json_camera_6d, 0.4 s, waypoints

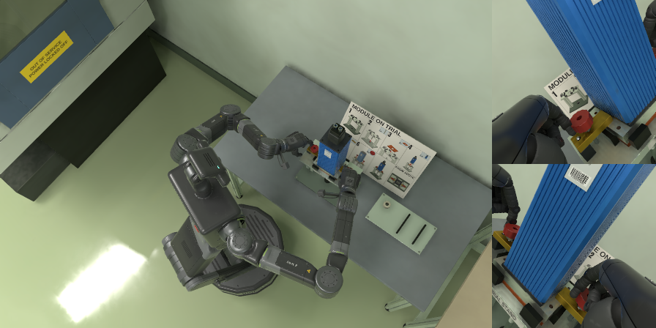R 406 54 1850, 8 1 100, 27 -96 -1, 28, tips 15 15 124, 17 75 125, 6 43 74, -10 41 66, -22 39 59. L 260 -62 1914, 46 27 85, -76 61 21, 28, tips 15 -15 124, 14 -74 125, 6 -43 74, -10 -41 66, -21 -39 60. Base. Camera 2026, -10 -37 -92
{"right": {"position": [0.406, 0.054, 1.850], "rotation": [-0.961, -0.266, 0.077, 0.267, -0.964, -0.008], "gripper": 0.028, "thumb": [0.015, 0.015, 0.124], "index": [0.017, 0.075, 0.125], "middle": [0.006, 0.043, 0.074], "ring": [-0.010, 0.041, 0.066], "little": [-0.022, 0.039, 0.059]}, "left": {"position": [0.260, -0.062, 1.914], "rotation": [0.458, 0.743, -0.489, -0.762, 0.611, 0.214], "gripper": 0.028, "thumb": [0.015, -0.015, 0.124], "index": [0.014, -0.074, 0.125], "middle": [0.006, -0.043, 0.074], "ring": [-0.010, -0.041, 0.066], "little": [-0.021, -0.039, 0.060]}, "base": [0.000, 0.000, 0.000]}

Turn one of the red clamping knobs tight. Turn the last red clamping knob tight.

{"right": {"position": [0.436, 0.053, 1.848], "rotation": [-0.960, -0.270, 0.077, 0.271, -0.963, -0.007], "gripper": 0.033, "thumb": [0.015, 0.015, 0.124], "index": [0.015, 0.083, 0.125], "middle": [0.006, 0.043, 0.073], "ring": [-0.010, 0.041, 0.066], "little": [-0.021, 0.039, 0.059]}, "left": {"position": [0.284, -0.047, 1.907], "rotation": [0.453, 0.745, -0.490, -0.766, 0.607, 0.214], "gripper": 0.032, "thumb": [0.016, -0.015, 0.124], "index": [0.014, -0.082, 0.125], "middle": [0.006, -0.043, 0.074], "ring": [-0.010, -0.041, 0.066], "little": [-0.021, -0.039, 0.059]}, "base": [0.001, 0.000, -0.001]}
